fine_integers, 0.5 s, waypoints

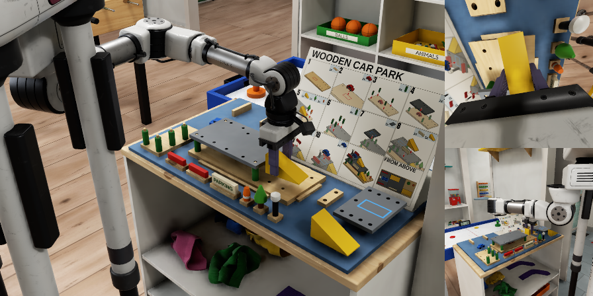R 440 -450 84, 0 0 -100, -88 48 0, 43. Base. Camera -668 -538 757, 85 18 -49, 18 -98 -4
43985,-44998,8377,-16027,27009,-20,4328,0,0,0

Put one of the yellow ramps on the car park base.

44464,-43414,6359,-14271,27983,-29,3350,-3,-2,0
